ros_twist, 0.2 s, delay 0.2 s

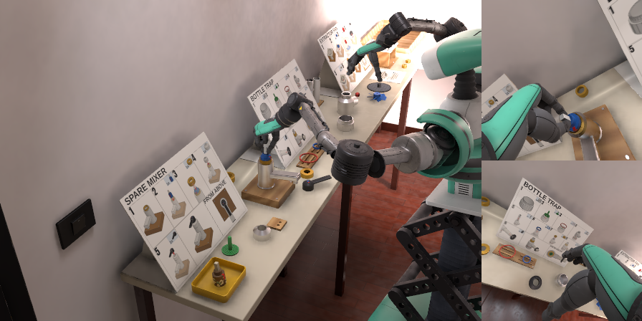R 423 -84 324, 0 0 -100, 100 0 0, 96, tips 15 -12 123, 21 106 124, 4 106 125, -13 107 122, -28 104 102. L 555 332 173, 7 2 -100, -94 -32 -7, 0, tips 17 -36 124, 17 -55 126, 6 -45 63, -10 -43 56, -22 -42 51. Camera -382 1601 1071, 55 -66 -51, -78 -62 -3

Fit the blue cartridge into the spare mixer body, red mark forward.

right_twist: {linear: {x: 0.000, y: 0.000, z: 0.000}, angular: {x: 0.00, y: 0.00, z: 0.00}}
right_gripper: {position: 0.096}
right_thumb: {thumb_x: 0.000, thumb_y: 0.000, thumb_z: 0.000}
right_index: {index_x: 0.000, index_y: 0.000, index_z: 0.000}
right_middle: {middle_x: 0.000, middle_y: 0.000, middle_z: 0.000}
right_ring: {ring_x: 0.000, ring_y: 0.000, ring_z: 0.000}
right_little: {little_x: 0.000, little_y: 0.000, little_z: 0.000}
left_twist: {linear: {x: 0.001, y: -0.003, z: -0.006}, angular: {x: 0.00, y: -0.01, z: -0.32}}
left_gripper: {position: 0.000}
left_thumb: {thumb_x: 0.000, thumb_y: 0.000, thumb_z: 0.000}
left_index: {index_x: 0.000, index_y: 0.000, index_z: 0.000}
left_middle: {middle_x: 0.000, middle_y: 0.000, middle_z: 0.000}
left_ring: {ring_x: 0.000, ring_y: 0.000, ring_z: 0.000}
left_little: {little_x: 0.000, little_y: 0.000, little_z: 0.000}
